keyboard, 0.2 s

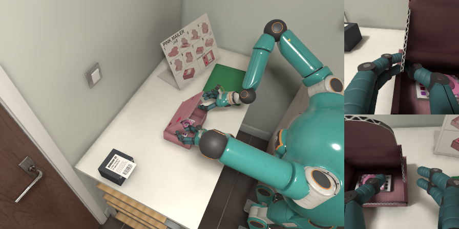R 158 938 824, -74 57 35, 43 -1 90, 52, tips 0 -35 145, 12 34 146, -12 34 147. L 37 983 664, -86 31 40, 42 0 91, 0, tips 0 8 144, 12 -5 146, -12 -6 146. Base. Camera 1880, 0 78 62, 100 0 0

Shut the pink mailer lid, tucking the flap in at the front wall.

R> d18 r23 s18 i3 q8 l5
